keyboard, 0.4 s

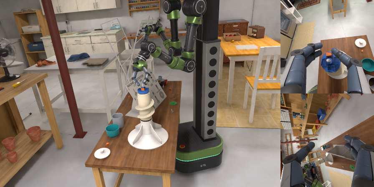R -38 355 2039, -70 56 -44, 33 80 51, 78, tips 0 -42 145, 12 51 147, -12 54 147. L -38 456 1179, 3 66 -75, -92 31 24, 23, tips 0 19 145, 12 -20 146, -12 -21 147. Base. Camera 852, -4 41 91, 100 10 0

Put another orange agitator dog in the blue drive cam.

L> a6 r21 s7 e4
